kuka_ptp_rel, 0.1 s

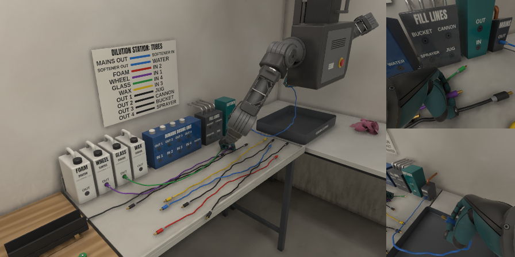R joints 38 111 -74 126 117 -25 -2, 324 -393 276, -22 41 -88, 97 10 -20, 1, tips 20 36 106, 19 59 108, 6 46 63, -10 44 56. L joints 2 45 -55 98 -7 -26 86, 382 157 -4, 1 -40 -92, -100 -2 0, 11, tips 18 -29 106, 18 -65 108, 7 -44 74, -10 -40 66. Torso joints 546. Base. Camera -599 1339 789, 68 -62 -39, -68 -73 -3

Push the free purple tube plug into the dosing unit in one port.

R: PTP_REL {A1 0.01, A2 0.03, A3 -0.08, A4 0.03, A5 0.04, A6 0.04, A7 -0.07}
R: GRIP(0.0)
L: PTP_REL {A1 -0.03, A2 0.05, A3 0.01, A4 0.05, A5 0.00, A6 -0.01, A7 0.01}
L: GRIP(7.8)
L: SET_index({index_x 0.0, index_y 2.5, index_z 0.0})
